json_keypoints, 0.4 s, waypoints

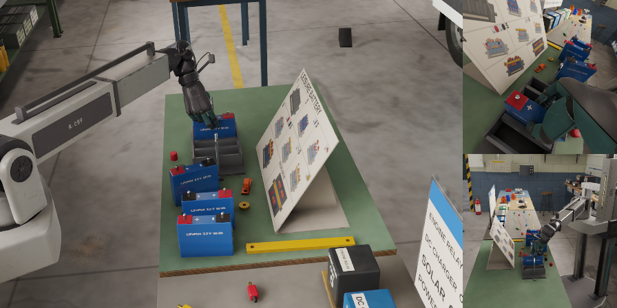R 687 279 105, 37 7 -93, -31 -93 -20, 31, tips 17 22 122, 24 69 123, 6 69 123, -8 28 65, -17 31 56. Base. Camera 53 -1115 949, 38 76 -54, 88 -47 -5
{"arm": {"points": [642.9, 270.6, 216.2, 695.2, 303.1, 110.0, 679.2, 255.3, 99.9], "thumb": [17.0, 22.3, 122.3], "index": [24.1, 68.9, 123.0], "middle": [6.3, 68.5, 122.7], "ring": [-8.0, 28.4, 64.7], "little": [-16.9, 31.3, 56.2]}, "base": [0.0, 0.0, 0.000]}

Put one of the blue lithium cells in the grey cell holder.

{"arm": {"points": [643.5, 252.7, 239.2, 695.9, 288.4, 133.1, 677.6, 233.1, 122.0], "thumb": [16.9, 19.0, 121.3], "index": [24.1, 73.3, 123.0], "middle": [6.3, 74.1, 122.7], "ring": [-7.8, 28.9, 69.3], "little": [-16.8, 30.8, 59.7]}, "base": [-0.1, 0.1, 0.000]}
